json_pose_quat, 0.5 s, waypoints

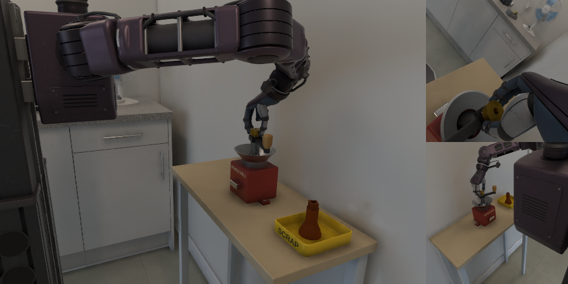R 478 -98 190, 0 0 -100, -21 98 0, 25, tips 12 20 104, 21 57 105, 5 57 105, -8 34 51, -18 33 46. Base. Camera 42 -771 386, 40 87 -28, 91 -41 1
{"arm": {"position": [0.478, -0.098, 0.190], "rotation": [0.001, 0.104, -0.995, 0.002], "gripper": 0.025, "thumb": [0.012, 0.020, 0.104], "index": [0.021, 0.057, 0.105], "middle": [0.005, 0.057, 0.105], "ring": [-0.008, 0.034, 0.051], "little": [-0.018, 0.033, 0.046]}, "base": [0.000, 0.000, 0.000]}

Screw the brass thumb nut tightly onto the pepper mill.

{"arm": {"position": [0.477, -0.098, 0.191], "rotation": [0.001, -0.306, -0.952, 0.003], "gripper": 0.009, "thumb": [0.015, 0.043, 0.097], "index": [0.018, 0.045, 0.102], "middle": [0.005, 0.047, 0.101], "ring": [-0.008, 0.034, 0.048], "little": [-0.017, 0.034, 0.043]}}
